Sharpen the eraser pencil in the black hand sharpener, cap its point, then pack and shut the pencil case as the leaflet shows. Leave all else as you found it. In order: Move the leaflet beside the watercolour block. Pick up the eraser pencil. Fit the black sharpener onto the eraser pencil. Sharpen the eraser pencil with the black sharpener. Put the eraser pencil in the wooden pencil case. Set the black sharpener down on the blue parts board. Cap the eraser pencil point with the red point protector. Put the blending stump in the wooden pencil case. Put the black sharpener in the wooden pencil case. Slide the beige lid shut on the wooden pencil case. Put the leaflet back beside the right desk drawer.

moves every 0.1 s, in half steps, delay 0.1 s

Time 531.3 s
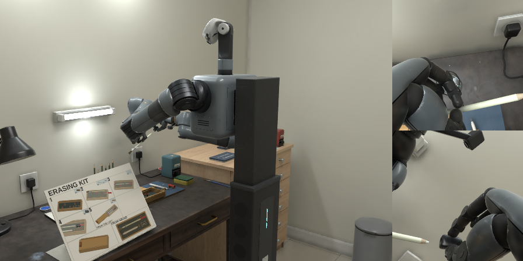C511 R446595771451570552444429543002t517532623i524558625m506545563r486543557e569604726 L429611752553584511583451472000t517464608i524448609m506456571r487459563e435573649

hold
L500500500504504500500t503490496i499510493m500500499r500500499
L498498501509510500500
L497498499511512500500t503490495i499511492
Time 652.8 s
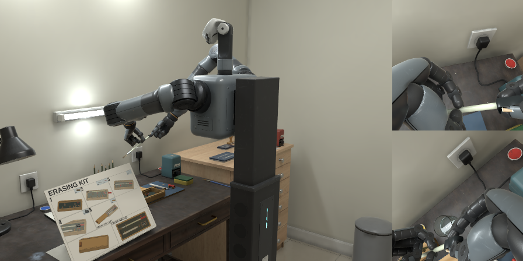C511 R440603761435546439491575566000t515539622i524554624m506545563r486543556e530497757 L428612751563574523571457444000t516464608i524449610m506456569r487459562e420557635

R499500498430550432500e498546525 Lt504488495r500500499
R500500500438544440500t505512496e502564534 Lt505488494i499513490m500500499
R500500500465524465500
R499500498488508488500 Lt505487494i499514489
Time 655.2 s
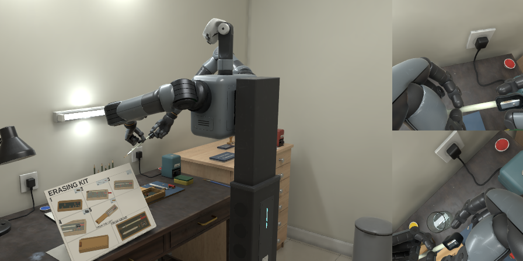C511 R441603762437547438489574567025t517517624i526575625m506544575r487540566e535498760 L429611752563574523571457443000t516463608i524448610m506455564r486457556e420557635

R501500506544472540500
R502502504541470539500e509526520
R501502502550462548500e547560551
R499502503562454560500e586604575
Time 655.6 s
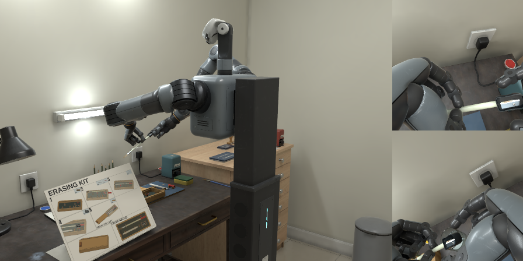C511 R441603762437548439454540579025t517517624i526575625m506544575r487540566e530497758 L429611751563574523571457443000t516463608i524448610m506455564r486457556e420557635

R499500507567452567500e604634572
R501496513568452568500e573628546
R502496510570450568500e537610523
R498498501570448568500e497588508
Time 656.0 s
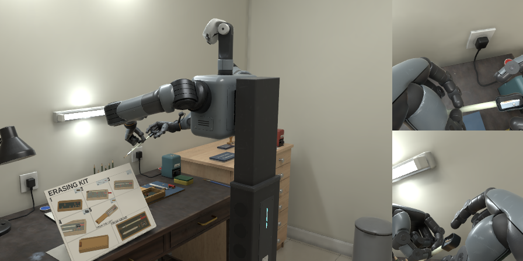C511 R441603764436548440424471558026t517517624i526575625m506544575r487540566e547521771 L429611752563574523571457443000t516463608i524448610m506455564r486457556e420557635

R499502498570448568500
R497500497570446568500t500502500i500498500e442566489
R498498496563450562500t500503499i500497499
R498496496552458553500t500508499i499493499m500500498r500500499
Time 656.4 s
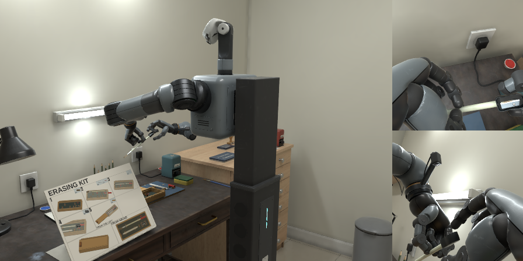C511 R440602764436549441441420499024t517518624i526574625m506544575r487540566e542538771 L429611752563574523571457443000t516463608i524448610m506455564r486457556e420556635

R498496496535472535500t500503500i500498500m500499500r500500501
Rt501504500i500496500m500500499r500499500
Rt500499500i500502500m500500501r500500501
R502500499500500500500
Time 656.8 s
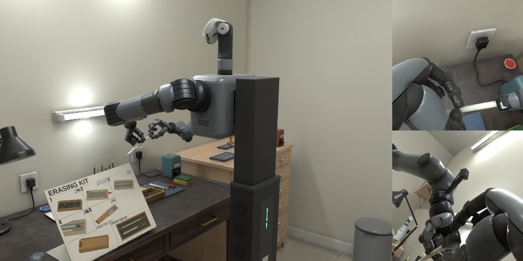C511 R440602763436548440460413472016t517523623i526569625m506544574r487540566e535545768 L429611752563574523571457443000t516463608i524448610m506455564r486457556e420556635

hold
hold
Re505508502
Re521522504
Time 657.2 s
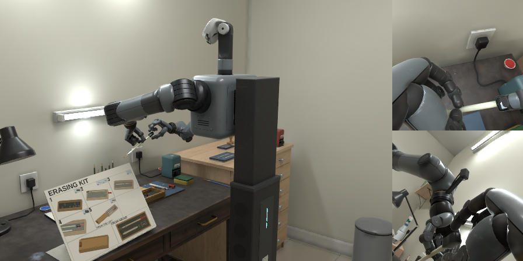C511 R440602763436548440461413472019t517522623i526571624m506544575r487540567e535545768 L429611752563574523571457443000t516463608i524448610m506455564r486457556e420556635

Re530536504
R501498502e531540501
Re530538498
R501500502e524536496
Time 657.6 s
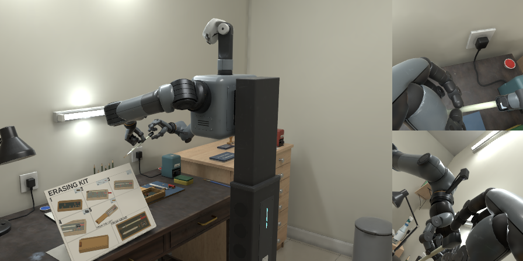C511 R440602763436548440460413472019t517522623i526571624m506544575r487540567e541551769 L429611752563574523571457443000t516463608i524448610m506455564r486457556e420557635

Re521538493
R500500500e518540492
Re517540488
Re514540487
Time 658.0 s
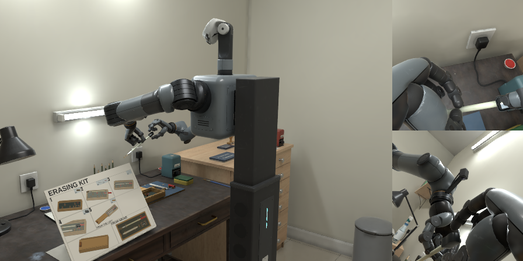C511 R440602763436548440460413472019t517522623i526571624m506544575r487540567e546559767 L429612752563574523571457443000t516463608i524448610m506455564r486457556e420557635

R503500501497502499500t500497500i500502500e516538486
R504504500480516485500t500496500i500504500e541526495
R507506501461532467500
R509504500443544451500
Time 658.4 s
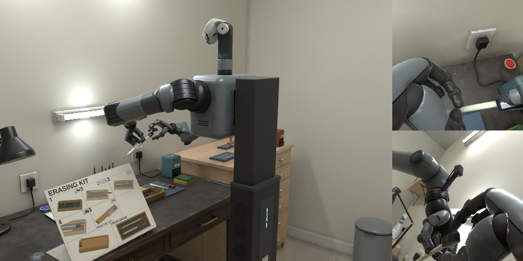C511 R440603764435548441451414484023t517519623i526574625m506544575r487540567e551567765 L429612752563574523570457443000t516463608i524448610m506455564r486457556e420557635

R509502500431552439500
R505502498427554434500
R503502497424554433500
R502502495427550434500
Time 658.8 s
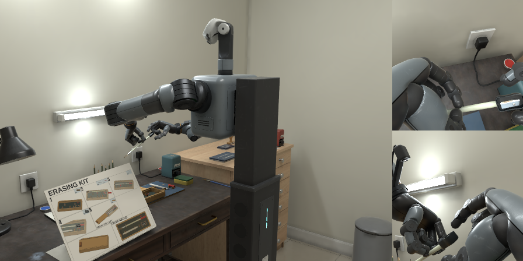C511 R441603764434547442425452546025t517518623i526575625m506544575r487540567e570565765 L429611752563574523570457443000t516463608i524448610m506455564r486457556e420557635

R504502494431546439500
R503500497437544443500
R501502502443540446500
R497498499472530451500
